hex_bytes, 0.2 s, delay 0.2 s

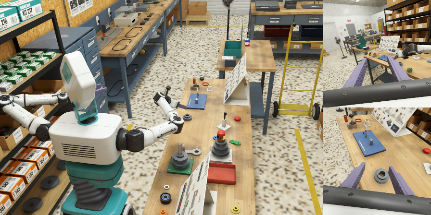R 67 1088 1834, 56 60 58, 71 2 -71, 71. L -434 851 1714, 80 9 59, 59 1 -80, 60. Base. Camera 1203, -3 51 86, 100 7 0

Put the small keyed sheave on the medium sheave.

7A382091B7D07F7814711800800800800800800875800800800
